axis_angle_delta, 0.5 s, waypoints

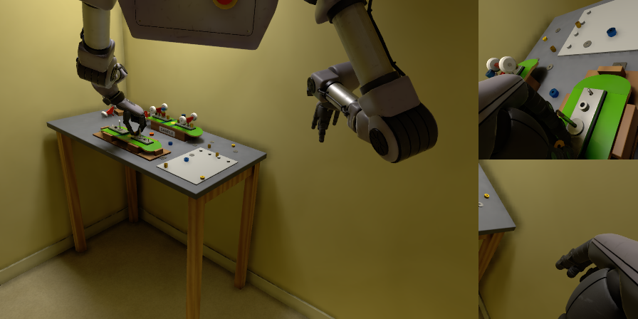R 306 -330 1006, 0 0 -100, 100 0 0, 96, tips 15 -12 123, 26 105 124, 5 106 125, -16 106 122, -40 102 103. L 523 365 846, 1 1 -100, -39 92 0, 4, tips 17 -37 123, 21 -55 125, 5 -57 125, -11 -40 59, -27 -38 54. Base. Camera -693 -130 1348, 90 4 -43, 9 -99 8

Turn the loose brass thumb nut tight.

right position: 0.0 0.0 0.0
left position: 0.1 0.0 0.1; rotation: -0.07 0.03 -1.00 4.6; gripper: 0.0; thumb: -0.3 -1.0 -0.3; index: 0.0 0.5 -0.2; middle: 0.0 0.6 -0.3; ring: 0.0 -0.2 -0.3; little: 0.0 -0.1 -0.2
base: 0.0 0.0 0.0
